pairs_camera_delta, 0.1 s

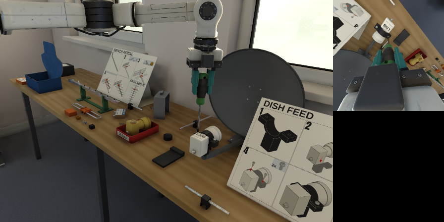R 107 -65 751, -3 92 39, -99 2 -11, 33. Base. Camera 526, 2 -92 -39

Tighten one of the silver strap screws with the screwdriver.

position x=+0 y=+2 z=+1 rotation rx=-0.4 ry=+16.1 rz=+6.9 grip=-33 | base forward=+0 left=+0 turn_left=+0.0
